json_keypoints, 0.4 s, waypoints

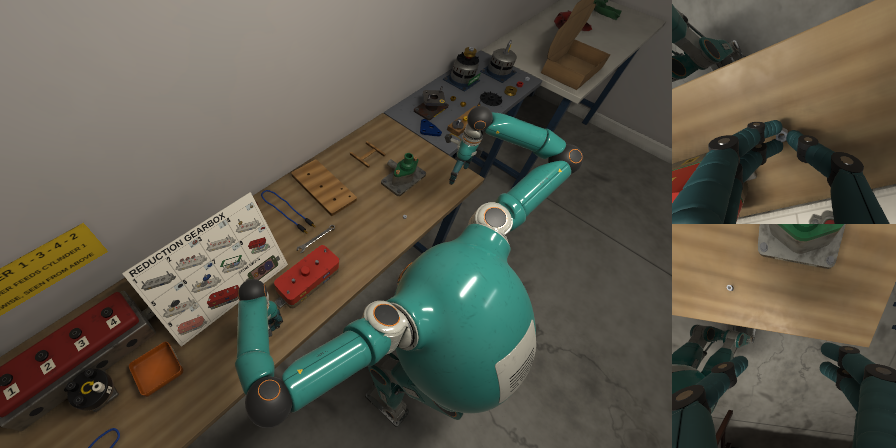R 303 -400 203, 0 1 -100, 23 -97 -1, 79, tips 0 -49 145, 12 48 146, -12 48 146. L 370 404 36, -2 -5 -100, 38 92 -5, 3, tips 0 11 145, 12 -10 147, -12 -8 146. Base. Camera -86 577 1195, 42 -41 -81, -68 -73 2
{"right": {"points": [302.1, -400.7, 323.5, 291.3, -351.6, 203.8, 314.0, -448.2, 203.2], "thumb": [0.0, -48.6, 145.2], "index": [11.5, 48.0, 146.4], "middle": [-11.5, 47.5, 146.1]}, "left": {"points": [372.6, 409.9, 156.2, 374.6, 415.2, 35.7, 365.7, 393.7, 36.9], "thumb": [0.0, 11.4, 145.5], "index": [11.5, -10.0, 146.6], "middle": [-11.5, -8.0, 146.4]}, "base": [0.0, 0.0, 0.000]}

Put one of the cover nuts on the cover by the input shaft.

{"right": {"points": [302.1, -400.8, 323.4, 294.2, -364.0, 203.6, 311.1, -436.0, 203.2], "thumb": [0.0, -39.7, 145.3], "index": [11.5, 29.2, 146.5], "middle": [-11.5, 28.1, 146.1]}, "left": {"points": [380.8, 379.7, 210.9, 380.8, 384.4, 90.6, 377.3, 364.7, 91.4], "thumb": [0.0, 8.0, 144.2], "index": [11.5, -8.4, 146.3], "middle": [-11.5, -6.5, 146.3]}, "base": [0.1, 0.2, 0.000]}
